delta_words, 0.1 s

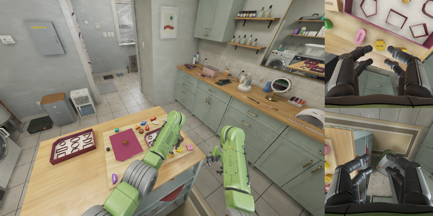R 312 656 345, 0 100 -1, 61 -1 -79, 37, tips 18 -29 146, 18 25 146, -18 25 146, -18 -25 146. L 75 664 457, -1 100 -1, 65 1 76, 33, tips 18 27 147, 18 -22 146, -18 -22 146, -18 22 146. Base. Head 0 37. Camera 755, 1 60 80, 100 -2 0

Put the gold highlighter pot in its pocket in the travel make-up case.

R down 11 tipaway 0 open 3t500501500i500504501m500504501r500497501 L down 13 tipaway 0 open 2t500499500i500497501m500497501r500503501 B500500500
